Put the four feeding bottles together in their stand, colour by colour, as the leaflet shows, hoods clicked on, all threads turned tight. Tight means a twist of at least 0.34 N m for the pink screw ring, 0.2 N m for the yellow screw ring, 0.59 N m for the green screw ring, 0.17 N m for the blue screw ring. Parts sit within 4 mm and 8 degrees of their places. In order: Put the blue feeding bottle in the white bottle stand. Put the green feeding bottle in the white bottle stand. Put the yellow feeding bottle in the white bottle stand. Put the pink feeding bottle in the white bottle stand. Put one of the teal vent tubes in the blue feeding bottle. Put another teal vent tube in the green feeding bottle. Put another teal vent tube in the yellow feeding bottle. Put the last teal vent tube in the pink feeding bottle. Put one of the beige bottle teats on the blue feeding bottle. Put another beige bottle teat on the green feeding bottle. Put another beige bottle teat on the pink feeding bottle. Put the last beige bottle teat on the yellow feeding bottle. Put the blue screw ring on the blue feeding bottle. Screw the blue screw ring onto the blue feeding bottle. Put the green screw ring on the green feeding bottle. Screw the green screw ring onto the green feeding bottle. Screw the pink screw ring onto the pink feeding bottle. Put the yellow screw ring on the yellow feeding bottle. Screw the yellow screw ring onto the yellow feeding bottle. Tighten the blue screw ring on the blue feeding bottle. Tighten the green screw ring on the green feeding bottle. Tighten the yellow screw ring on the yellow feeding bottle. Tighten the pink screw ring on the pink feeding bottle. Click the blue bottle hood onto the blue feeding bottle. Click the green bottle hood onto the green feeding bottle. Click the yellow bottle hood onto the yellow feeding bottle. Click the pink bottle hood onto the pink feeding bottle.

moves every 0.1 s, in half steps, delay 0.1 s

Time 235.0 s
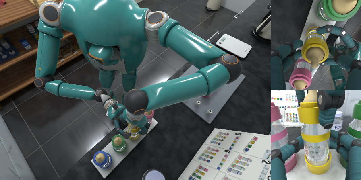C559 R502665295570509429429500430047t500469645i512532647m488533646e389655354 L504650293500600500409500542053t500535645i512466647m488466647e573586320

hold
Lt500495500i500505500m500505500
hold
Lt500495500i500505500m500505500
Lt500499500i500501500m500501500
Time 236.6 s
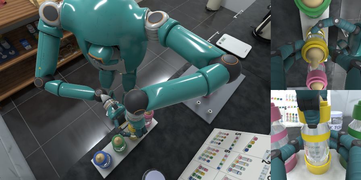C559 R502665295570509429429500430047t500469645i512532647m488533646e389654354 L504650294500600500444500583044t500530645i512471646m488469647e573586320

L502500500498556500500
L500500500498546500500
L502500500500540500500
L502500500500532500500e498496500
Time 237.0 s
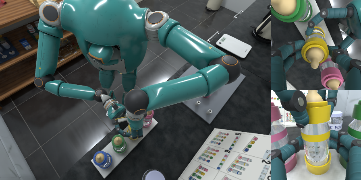C559 R502665294570509429429500430047t500469645i512532647m488533646e389654354 L504650294500600500481500598044t500530645i512471646m488469647e574587320

L500500500500524500500
L500500500500516500500
hold
hold
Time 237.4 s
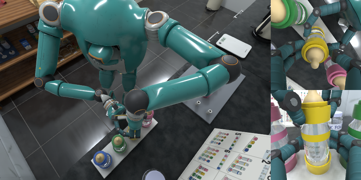C559 R502665294570509429429500430047t500469645i512532647m488533646e389654354 L504650294500600500497500600044t500530645i512471646m488469647e574587320

L500500500500510500500
L502500500500522500500
L502500500500528498500
L502500500500526498500
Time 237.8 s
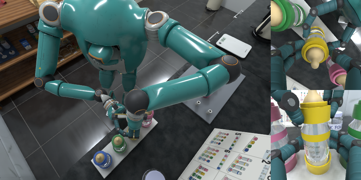C559 R502665294570509429429500430047t500468645i512532647m488533646e389654354 L504650294500600500508500600044t500530645i512471646m488469647e574587320

L500500500500516500500
hold
hold
L500500500500512500500
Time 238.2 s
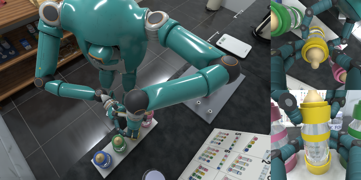C559 R502665294570509429429500430047t500469645i512532647m488533646e389654354 L504650294500600500517500598044t500530645i512471646m488469647e574587320

L500500500500524500500
L502500500500528500500
L502500498498526500500
L500500498498516500500
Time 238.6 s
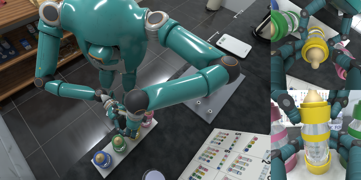C559 R502665294570509429429500430047t500469645i512532647m488533646e389654354 L504650294500600500534500594044t500530645i512471646m488469647e574588320

L500500500
hold
hold
L500500498500518500500
L502500498500536500500
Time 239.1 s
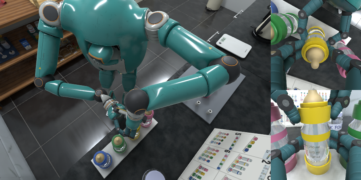C559 R502665294570509429429500430047t500469645i512532647m488533646e389654354 L504650294500600500538500593044t500530645i512471646m488469647e574588320

L502500500500542500500e498496500
L502500500500540500500
L500500498500526500500
hold
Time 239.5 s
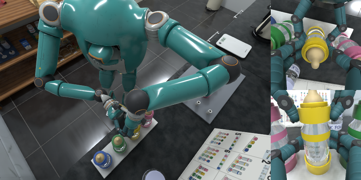C559 R502665294570509429429500430047t500469645i512532647m488533646e389654354 L505650294499600500564500576044t500530645i512471646m488469647e574588320

hold
L500500500500518500500
L500500500498536500500
L500500498498544498500
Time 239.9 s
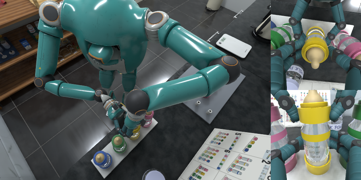C559 R502665294570509429429500430047t500469645i512532647m488533646e389654354 L505650294499600500573500569044t500530645i512471646m488469647e574588320

L502500498500542498500
L500500498500526500500
hold
hold
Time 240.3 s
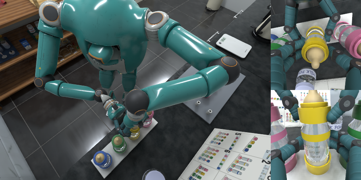C559 R502665294570509429429501430047t500469645i512532647m488533646e389654354 L505650294500600500587500550044t500530645i512471646m488469647e574588320

L500500500500496500500t500484496i500513498m500514497
L500500500500494500500t500494499i500504499m500505499
L500500500500494500500t500501500i500499500m500499500
L500502500500488500500t500502500i500498500m500498500
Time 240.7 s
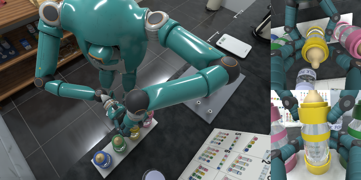C559 R502665294570509429429501430047t500469645i512532647m488533646e389654354 L505650294500600500586500551045t500531645i512470647m488469647e574588320

L500502500500466500500t500503500i500497500m500497500
L500500500502442500500i500497500m500497500e498492500
L500500500502418500500m500498500
L500500500500400500500
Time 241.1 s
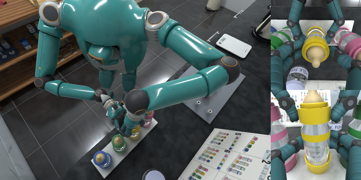C559 R502665295570509429429500430047t500469645i512532647m488533646e388654354 L505650294500600500570500571051t500534646i512467647m488466647e574588320

L498502502500390500500
L498500502502390502500
L498498500502390502500e498490500
L498500498502390500500t500501500
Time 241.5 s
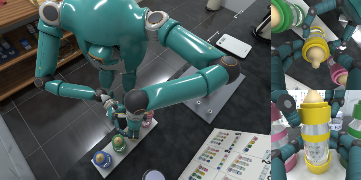C559 R502665295570509429429500430047t500469645i512532647m488533646e389654354 L504650294500600500499500600052t500535646i512466647m488466647e574588320

Rt500532488i500472491m500472491 L498500498500390500500
L500500500500390500500
L500500500502390500500
L500500498502392500500e498492500
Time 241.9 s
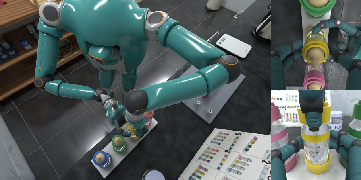C559 R502665295570509429429500430047t500468645i512532646m488532646e389654354 L504650294500600500425500566053t500536646i512466647m488466647e573586320

L498500498500410500500i500499500
L500500500500430500500
L500502500500460500500
hold
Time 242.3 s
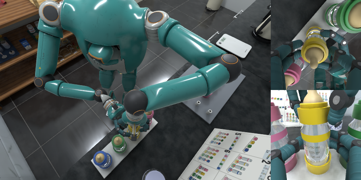C559 R502665295570509429429500430047t500468645i512532646m488532646e389654354 L504650293500600500400500503053t500536646i512466647m488466647e573585320

hold
hold
Lt500495500i500505500m500505500
hold
Lt500495500i500505500m500501500
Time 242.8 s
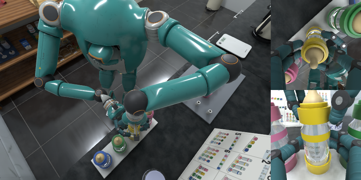C559 R502665295570509429429500430047t500468645i512532646m488532646e389654354 L504650293500600500400500498048t500533646i512468647m488467647e573585320

Lt500499500i500501500m500501500
Lt500492498i500506499m500507499
Lt500484495i500512497m500514497
Lt500478493i500517495m500518495
Li500516496
L500498502500510500500i500516496m500518496
L500498502500528500500
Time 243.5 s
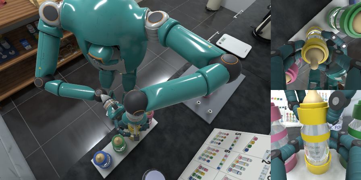C559 R502665295570509429429500430047t500468645i512532646m488532646e389654354 L504650293500600500400500501044t500530645i512471646m488469646e573585320

L500500500500540500500
L500500500500542500500
L500500502500534500500
hold
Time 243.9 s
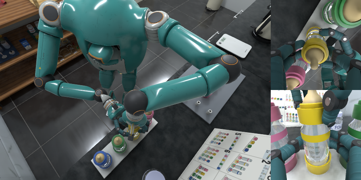C559 R502665295570509429429500430047t500468645i512532646m488532646e389654354 L504650293500600500404500526044t500530645i512471646m488469647e573586320

hold
hold
L500500500500512500500
L500500500500524500500
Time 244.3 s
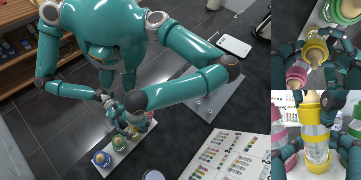C559 R502665295570509429429500430047t500468645i512532646m488532646e389654354 L504650293500600500405500531044t500530645i512471646m488469647e573586320

L500498500500528500500
L500498500500526500500e504496502
L500500500500516500500
hold
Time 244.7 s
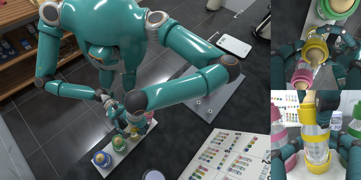C559 R502665295570509429429500430047t500468645i512531646m488532646e389654354 L504650293500600500412500548044t500530645i512471646m488469647e573586320

L500498500500502500500
hold
L500500500500502500500
L500500500500512500500
L500500500500522500500
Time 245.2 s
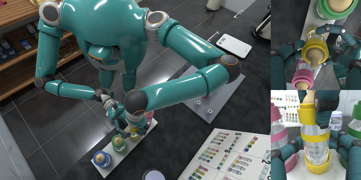C559 R502665295570509429429500430047t500468645i512531646m488532646e389655354 L504650293500600500413500550044t500530645i512471646m488469647e573586320

L502500500500526500500
L502498502500526500500
L500498502500516500500
L500500500
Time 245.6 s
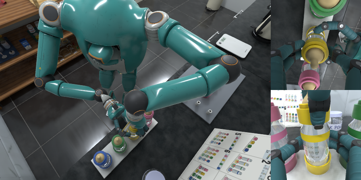C559 R502665294570509429428500430046t500468645i512531646m488532646e389655354 L504650294500600500424500565044t500530645i512471646m488469647e573586320

hold
hold
L500498500498508500500
L500500500498514500500
L500500500500514500500
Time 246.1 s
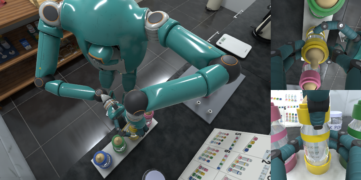C559 R502665294570509429428500430046t500468645i512531646m488532646e389655354 L504650294500600500425500566044t500530645i512471646m488469647e573586320

L500498500500514500500
L500500500500510500500
hold
hold
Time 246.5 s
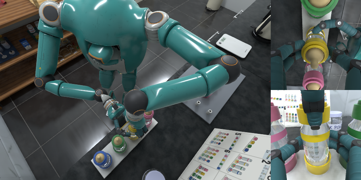C559 R502665294569509429428500430046t500468646i512531646m488531646e389655354 L504650294500600500431500572044t500530645i512471646m488469647e573587320

Rt500526492i500480495m500480495 L500498500t500484496i500512498m500514497
R498500502t500509498i500493499m500493499 Lt500494499i500504499m500505499
R498500504t500499500i500501500m500501500 L500496500t500501500i500499500m500499500
R496500506t500498500i500502500m500502500 L500494500500500500500t500502500i500498500m500498500
R488500512t500497500i500503500m500503500 L500492500500488500500t500503500i500497500m500497500
R478502522t500496500i500503500m500503500 L500490500500470500500t500503500i500496500m500496500
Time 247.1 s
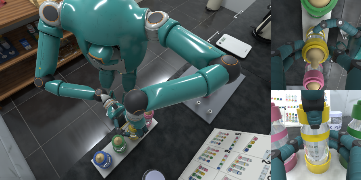C559 R501664295570509429429500430051t500466646i512533646m488534646e388655354 L504650294500600500431500572048t500533645i512469646m488467647e573586320

R466500536t500495499i500505500m500504500 L500484500500442500500e500486502
R464500546t500497500 L500476500500416500500t500502500m500498500e500478504
R492500548m500502501 L500466502502402500500i500498500e500478504
R526500548 L502460500502392502500e502476506
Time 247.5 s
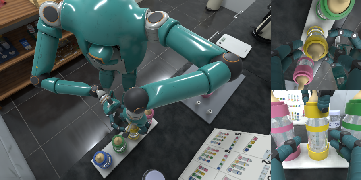C559 R495665303570509429429500430060t500461645i512538646m488537646e381655359 L504646294500600500407500538054t500536645i512466646m488464647e573584320

R554502554500498500500 L502456500502388500500t500501500e502474506
R564498555 L502448500502386500500
R550498546 L502454502502388500500
R532500530 L504464506502390500500
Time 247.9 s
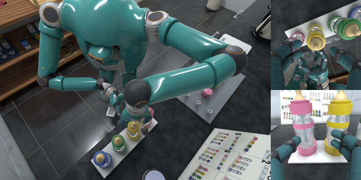C559 R505665314571509430430500429061t500460646i512538646m488539647e389661361 L504636294500600500410500456056t500537645i512465646m488464647e573578321

R516502514 L510476510500390500500
L518484516500388500500e516476520
L526492522502388500500
L534498528502386500500
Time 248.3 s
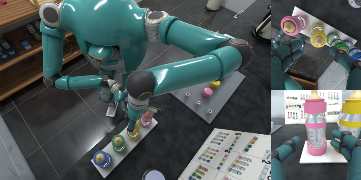C559 R509665318571509430429500429061t500460646i512538646m488538647e393663362 L506630296500600500472500404056t500537645i512465646m488464647e575574324

L540506534502388500500
L542508536502388502500
L538514532502388502500
L530518526502388500500e526492532
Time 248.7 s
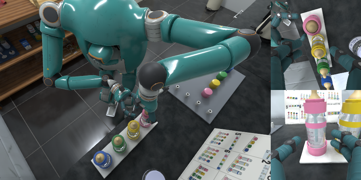C559 R509665318571509430430500429061t500460646i512538646m488538647e393663362 L515630303500600500554500416056t500537645i512465646m488464647e583572332

L520518520502396500500
L514518514502406500500
L512514508500430500500
L508508504500456500500
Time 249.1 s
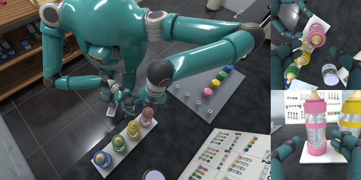C559 R509665318571509430429500429061t500460646i512538646m488538647e393663362 L520634308500600500598500479056t500537645i512465646m488464647e588571337

L502504502500480500500
hold
hold
hold
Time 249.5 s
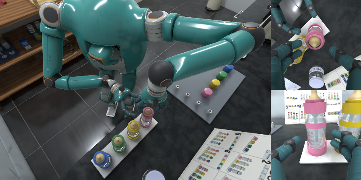C559 R509665318571509430429500429061t500460646i512538646m488538647e393663362 L521636308500600500600500499056t500537645i512465646m488464647e588572338

R510498492 L500514502
R522498482 L500530502
R532498470500502500500 L500548502
R536500464 L500556500
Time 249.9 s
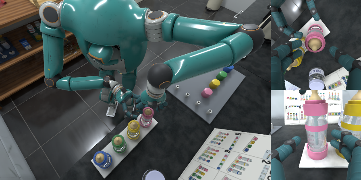C559 R513664314570509429429500429061t500460646i512538646m488538647e397662359 L520642309500600500600500499056t500537645i512465646m488464647e588574337

R528500470 L500546500
R518500480500502500500 L500528500
L500514502
R502498498 L500504502
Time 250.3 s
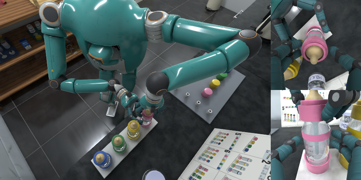C559 R518664310569509429428500430061t500460646i512538646m488538647e403662357 L520649309500600500600500499056t500537645i512465646m488464647e588576336

hold
hold
Rt500504500i500496501m500496500 Lt500496500i500504500m500504500
Rt500505500i500495501m500495500 Lt500495500i500505500m500505500
Rt500505500i500495500m500495500 Lt500495500m500505500
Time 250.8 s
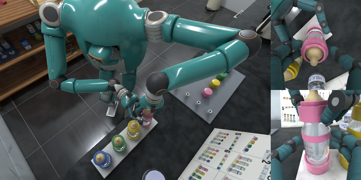C559 R518664310569509429428500430059t500461646i512538646m488538647e403661357 L520649309500600500600500499054t500536645i512465646m488464647e588576336

Rt500505500i500495500m500495500 Lt500495500i500505500m500505500
Rt500505500i500495500m500495500 Lt500501500i500501500m500505500
Rt500506499i500496499m500496499 Lt500488497i500508498m500509498
Rt500519495i500487497m500486497 Lt500475492i500517495m500518495
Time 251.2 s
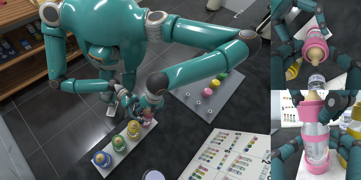C559 R518664310569509429428500430050t500466646i512533647m488533647e402661357 L520649309500600500600500499047t500533646i512469646m488469647e588576336

Rt500530489i500477494m500477494 Lt500466486i500525492m500525492
Rt500534486i500474492m500474492 Li500524493
Ri500473492m500472492 Lt500467487i500526493m500527492
Rt500533487i500472492 Lt500468487i500526492m500527491
hold
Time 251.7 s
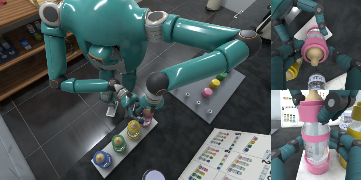C559 R518664310570509429428500430046t500469645i512532646m488532647e403661357 L520649309500600500600500499043t500530645i512470646m488470647e588576336

hold
L500500498500528500500t500473491i500521495m500522494
L500500498500560500500t500479494i500517496m500518495e498498500
L500500498500588498500t500482495i500515497m500515496
L498500498500606498500t500484496i500513497m500514497
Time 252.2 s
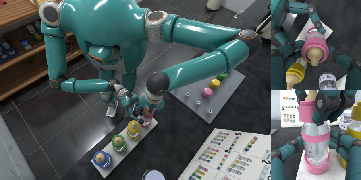C559 R518664310569509429428500430046t500469645i512532646m488532647e403661357 L520649309499600500595501469044t500530645i512470646m488469647e588576336

L498500498498614498500t500486497i500511498m500512497
L498500500498616500500t500487497e500500498
L498500500500616500500t500487497i500510498m500510498
L498500500498616500500t500488497i500509498
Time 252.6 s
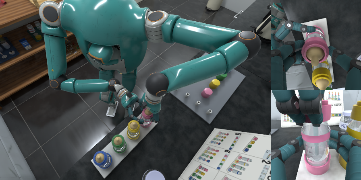C559 R518664310569509428428500430046t500469645i512532646m488532647e403661357 L520649309500600500539500408044t500531645i512470646m488470647e588577335

L498502500498616500500m500509498e498502496
L498500500498614498500
L498500500498616498500t500489498i500508499
L498500500500616500500e500500498
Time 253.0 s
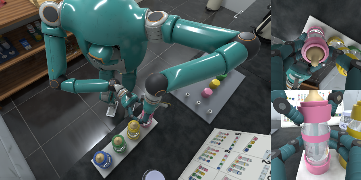C559 R518664310569509428428500430046t500469645i512532646m488532647e403661357 L520649308500600500445500416045t500531645i512470646m488469647e588578335

L500500502500618500500
L500500502498616500500m500509498
L500500502498616500500
L500502502500616500500e500498500
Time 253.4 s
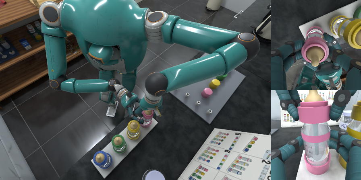C559 R518664310569509429428500430046t500469645i512532646m488532647e403661357 L520649309500600500401500489045t500531645i512470647m488469647e588578335

L500502502500616500500
L500500502498616500500
L502502502498614500500
L502500502498616498500e500500500
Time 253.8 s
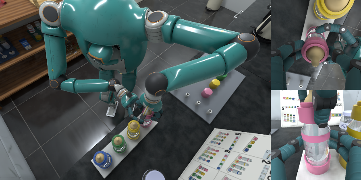C559 R518664310569509429428500430046t500469645i512532646m488532647e403661358 L520649309500600500421500561045t500531645i512470647m488469647e588578335

L502500500500618498500
L502502500500616500500
L502502500500614500500
L502500500498616500500e502500502
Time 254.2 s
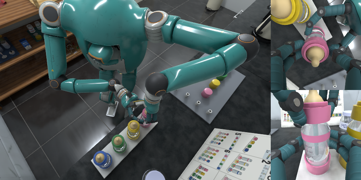C559 R518664310569509429428500430046t500469645i512532646m488532647e403661357 L520650309500600500496500600045t500531645i512469647m488469647e589579335

L502500500498616500500
L502500500498612500500
L502502500500598498500e502498500
L500500498500576498500
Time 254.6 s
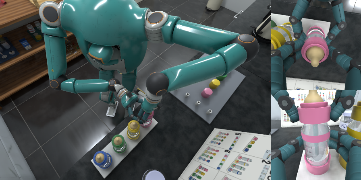C559 R518664310569509429428500430046t500469645i512532646m488532647e403661357 L520650309500600500573500569045t500531645i512469647m488469647e589580336

L500500498500542500500
hold
hold
hold
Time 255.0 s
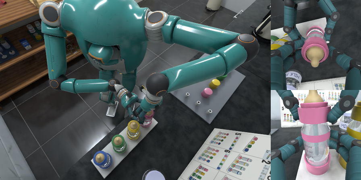C559 R518664310569509428428500430046t500469645i512532646m488532647e403661357 L520650309500600500588500548045t500531645i512469647m488469647e589579335

Lt500495499i500504499m500504499
L500500500500496500500t500501500i500501500m500501500
L500500500500492500500t500502500i500499500m500499500
L500500500500488500500t500502500i500497500m500497500
L500502502500468500500t500502500i500497500m500497500
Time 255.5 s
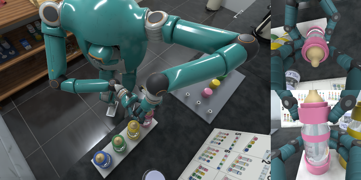C559 R518664310569509429428500430046t500469645i512532646m488532647e403661357 L520650309500600500586500551048t500533646i512468647m488468647e589579335

L500500502500442500500t500502500
L498500500500414500500
L498500500500396500500e498494498
L498500500502390500500t500501500
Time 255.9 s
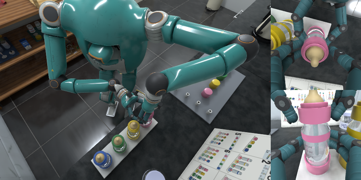C559 R518664310569509429428500430046t500469645i512532646m488532647e402661357 L520650309500600500549500587052t500535646i512466647m488465647e589580335

L498498500502388502500
L500500500500386502500
L500500500500386500500e500496500
L498500500502386500500
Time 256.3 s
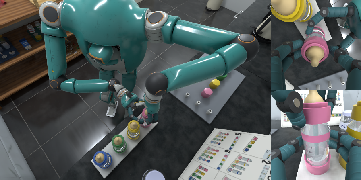C559 R518664310569509429428500430046t500469645i512532646m488532647e402661357 L520650309500600500467500594053t500535646i512466647m488465647e589579335

L498500498502390500500
L500502498500406500500e500492500
L500500500500426500500
L498498500500460500500
